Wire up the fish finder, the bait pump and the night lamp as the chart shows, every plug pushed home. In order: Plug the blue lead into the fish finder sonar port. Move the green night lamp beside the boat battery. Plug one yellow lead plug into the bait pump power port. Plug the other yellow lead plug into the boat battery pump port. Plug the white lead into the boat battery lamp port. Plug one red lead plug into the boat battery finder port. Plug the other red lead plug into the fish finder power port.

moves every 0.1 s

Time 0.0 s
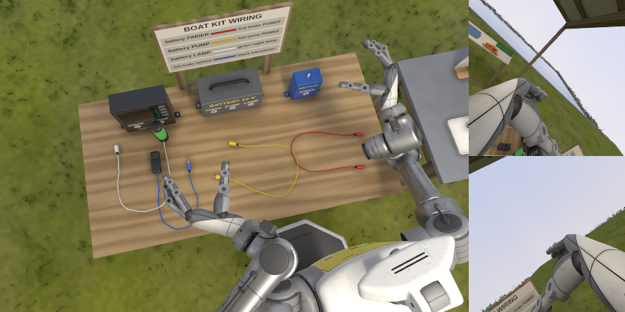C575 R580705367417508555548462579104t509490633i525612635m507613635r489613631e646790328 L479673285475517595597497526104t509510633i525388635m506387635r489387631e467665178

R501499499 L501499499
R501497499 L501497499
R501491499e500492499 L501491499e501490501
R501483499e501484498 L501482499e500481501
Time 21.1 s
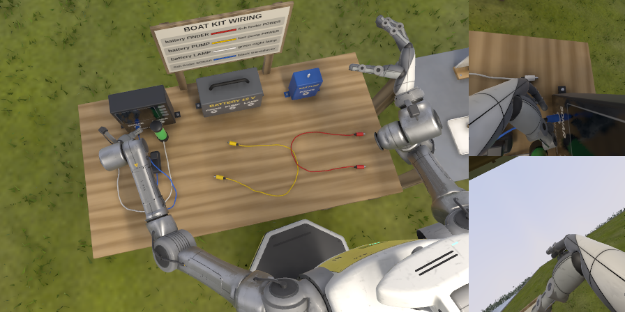C575 R580682367417508555548462579104t509490633i525612635m507613635r489613631e646768328 L407802352542553574562424519015t516472622i518428623m507453574r489456566e455761246

L499477475501504512500t498511502i499490500m500500505r500501505
L507477478503505516500t498511506i499490503m500500503
L513480483504506518500t497512509i499490506m500500502
L516484487505508518500t498511509i500491508
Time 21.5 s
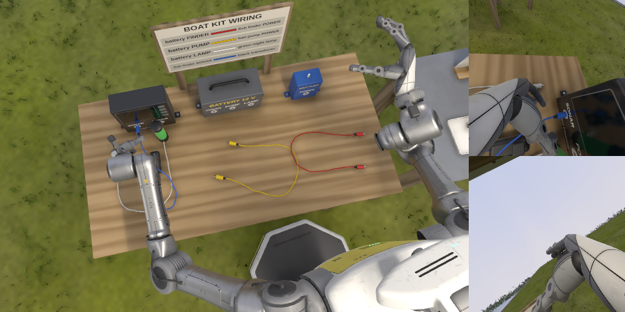C575 R580682367417508555548462579104t509490633i525612635m507613635r489613631e646768328 L409793342533559573580441511039t513489630i516413628m507453580r489457571e453765231

L515485489505509517500t499505504i500494505
L514486488506509517500
L514486488507509517500t501499498
L515486487508509516500t501498498
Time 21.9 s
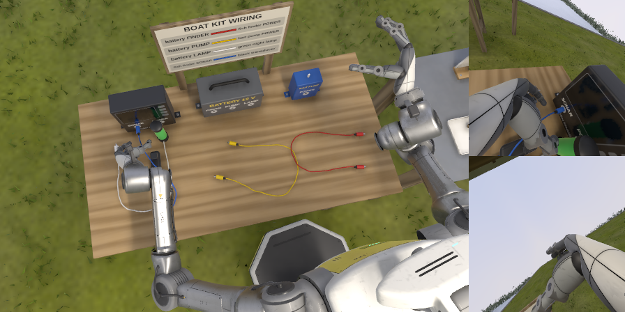C575 R579682367417508555548462579104t509490633i525612635m507613635r489613631e646768328 L415788337527561574593463496044t512491631i516409632m507453580r489457571e455769218

L515485488509509516500
L514486488509510515500e505505472
L514487489510511515500e505504473
L514490491510511514500
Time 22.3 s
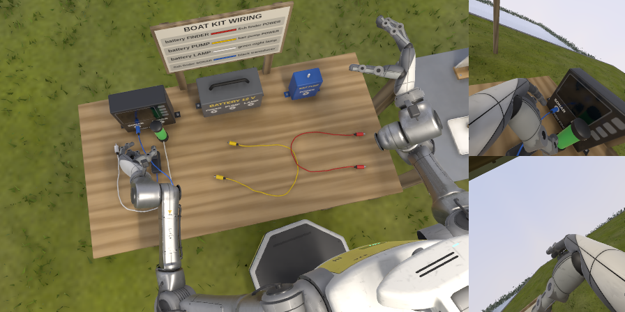C575 R580682367417508555548462579104t509490633i525612635m507613635r489613631e646768328 L419783333525558578597483481042t512489630i516409632m507453580r489457571e457771206

L514495493509511513500
L513504500505508510500
L511514509501505507500
L507514510
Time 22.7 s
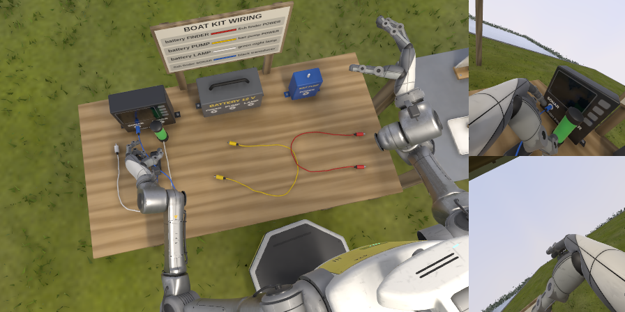C575 R580682367417508555548462579104t509490633i525612635m507613635r489613631e646768328 L424784334526556578595499469042t512489630i516409632m507453580r489457571e460775203

hold
L502500500500500500500
hold
hold
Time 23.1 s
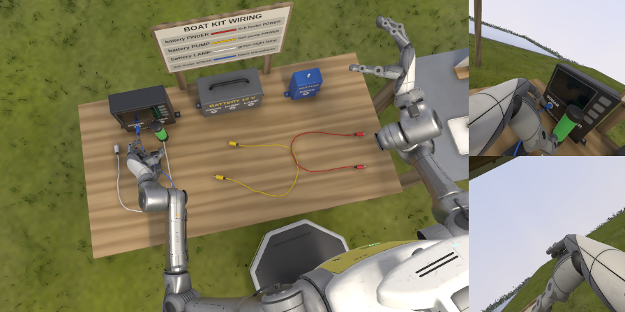C575 R580682367417508555548462579104t509490633i525612635m507613635r489613631e646768328 L425786335526557578595500469042t512489630i516409632m507453580r489457571e461776204

hold
L504502509
L507506518
L509508525500499500500
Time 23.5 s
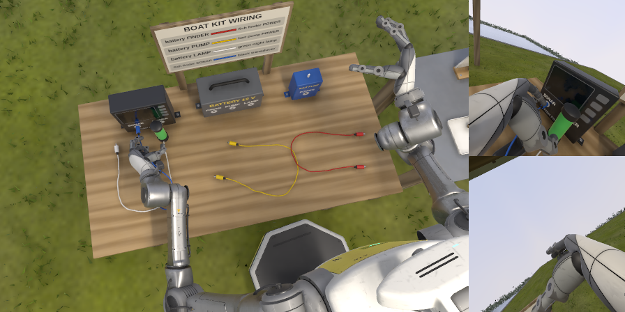C575 R580682367417508555548462579104t509490633i525612635m507613635r489613631e646768328 L426788340526557578595500469042t512489630i516409632m507453580r489457571e462777208

L510508527
L510508525
L509506521e506504524
L507504516
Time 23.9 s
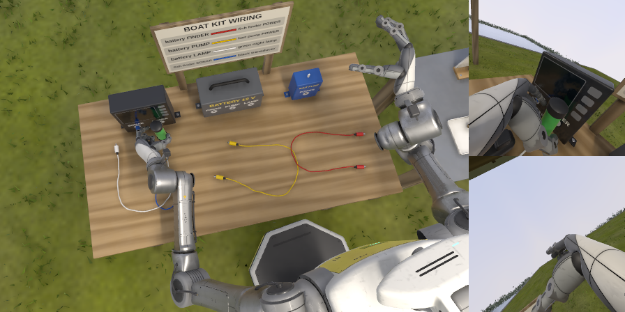C575 R580682367417508555548462579104t509490633i525612635m507613635r489613631e646768328 L429792349525557578595500469042t512489630i516409632m507453580r489457571e466780218

L505503511500500501500
L503501505
L502499501
hold
Lt501497497i500504497
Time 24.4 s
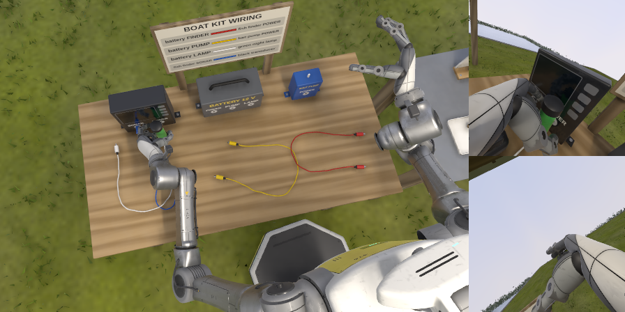C575 R580682367417508555548462579104t509490633i525612635m507613635r489613631e646768328 L430793353525557578595500469042t512489630i516409632m507453580r489457571e467781221

Lt502493493i500507493
Lt502491493i500509493
Lt502490495i501509495
Lt501492498i501510499
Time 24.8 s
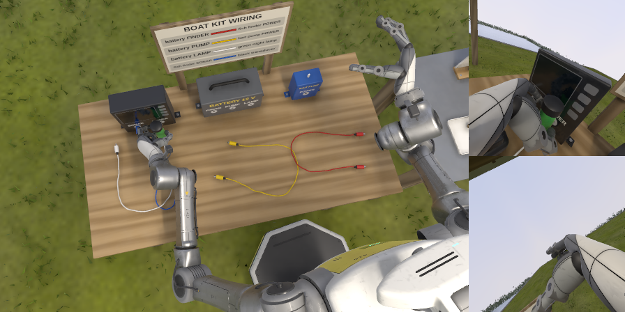C575 R580682367417508555548462579104t509490633i525612635m507613635r489613631e646768328 L430793353525557578595500469027t515479623i517420624m507453580r489457571e467781221

Li501510500
Lt501497500i501505500
Lt499502501i500501499
Lt499495501i502511495m500500499r500500499
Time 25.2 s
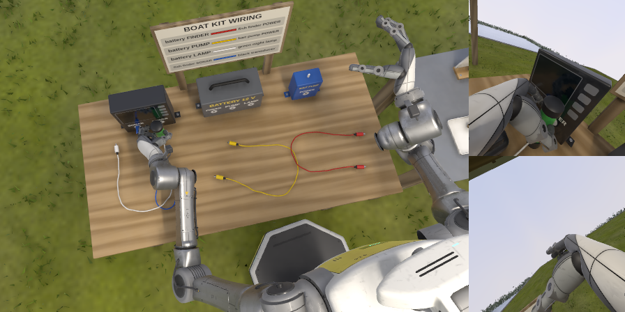C575 R580682367417508555548462579104t509490633i525612635m507613635r489613631e646768328 L430793353525557578595500469020t515476623i518426624m507453580r489457571e467781221

Lt501482497i504522489m500500496r500500497
Lt502471491i506528485
Lt502470490i505524487m500500497r500500497
Lt504467485i506528486m500500497r500500497
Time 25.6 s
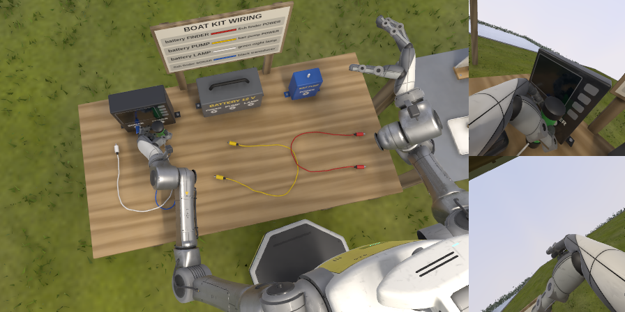C575 R580682367417508555548462579104t509490633i525612635m507613635r489613631e646768328 L430793353525557578595500469018t515476624i518431621m507453576r489457568e467781221

Lt504467486m500500497r500500497
Lt504468486i506529486m500500497r500499497
Lt503470488m500500497r500499497
Lt503470488i506531484m500500497r500499497
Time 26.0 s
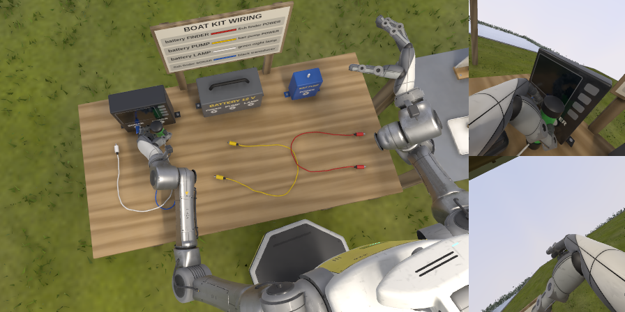C575 R580682367417508555548462579104t509490633i525612635m507613635r489613631e646768328 L430793353525557578595500469017t516474622i518430623m507453572r489456564e467781221

Lt503471488m500500497r500499497
Lt503471488m500499497
L501497499t503472489i506530484r500499499
Lt503472489r500498499
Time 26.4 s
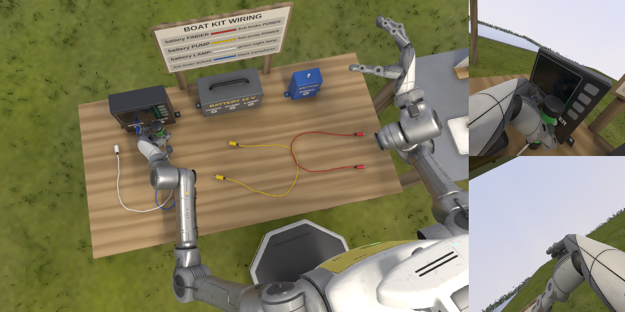C575 R580682367417508555548462579104t509490633i525612635m507613635r489613631e646768328 L430793353525557578595500469017t516474622i519430624m507452569r489455561e467781221

Lt503472489i506530484
Lt503471489
L501498499t503471489i506529485
L501497499t503472489
L505490499t503472489
L511484500t503472490
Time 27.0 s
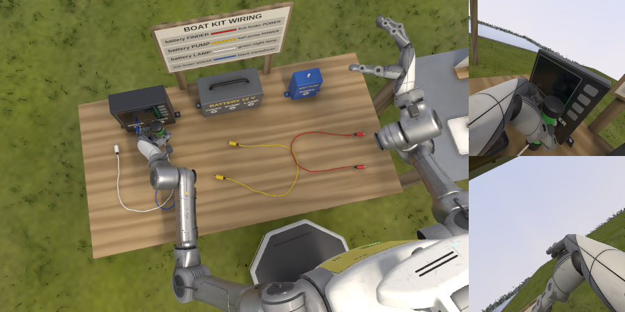C575 R579682367417508555548462579104t509490633i525612635m507613635r489613631e646768328 L431792353525557578595500469018t515475622i518431624m507452568r489453560e467781221

L522487503t503472489i506528485
L532493505t503472490
L535497506t503472490e514510509
L533498505t503471489e513509508
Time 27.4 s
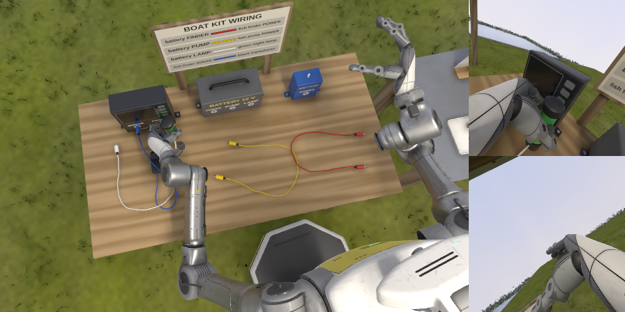C575 R580682367417508555548462579104t509490633i525612635m507613635r489613631e646768328 L440788354525557578595500469018t515475622i518431623m507452568r489453560e471784223

L529499504t503471489e513508508
L526499503t503471489e512507508
L523499503t503472490
L520500503t503472490
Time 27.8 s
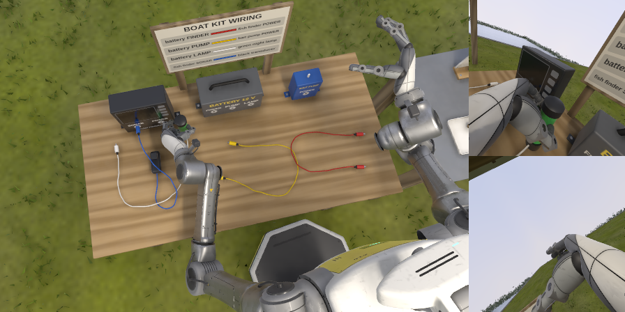C575 R580682367417508555548462579104t509490633i525612635m507613635r489613631e646768328 L452789356525557578595500470018t515475622i518431624m507452568r489453560e476788225

L514503502t503471490
L508507501t503471490
L504508499t503471489i505527486
L502505499t503471489
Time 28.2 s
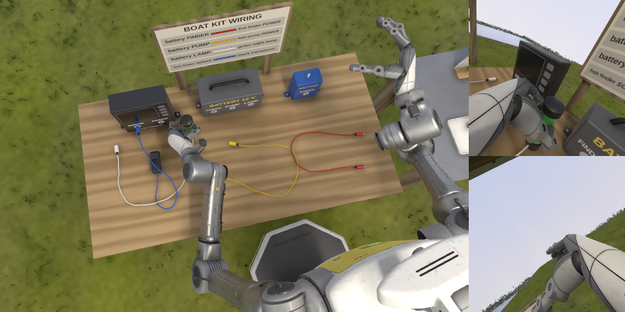C575 R580682367417508555548462579104t509490633i525612635m507613635r489613631e646768328 L457791357525557578595500469018t515476622i518431624m507452568r489453560e480790226

L501502498t503472489
Lt504472490
L501499499t504472490
Lt504472490
Lt504472490
Lt504472490
Lt504472490
L500499499
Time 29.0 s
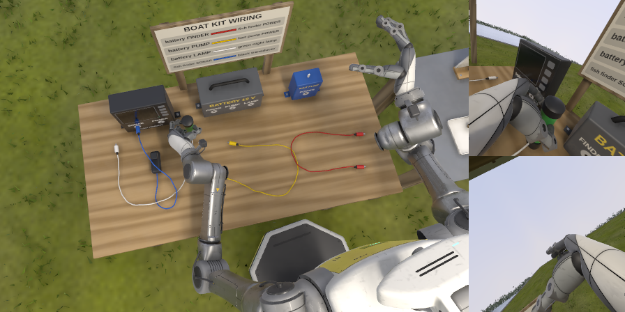C575 R580682367417508555548462579104t509490633i525612635m507613635r489613631e646768328 L457792357525557578595500469018t515475622i520431624m507452568r489453560e480790226

hold
hold
hold
Lt502486496i501514494
Lt500499500i500501500
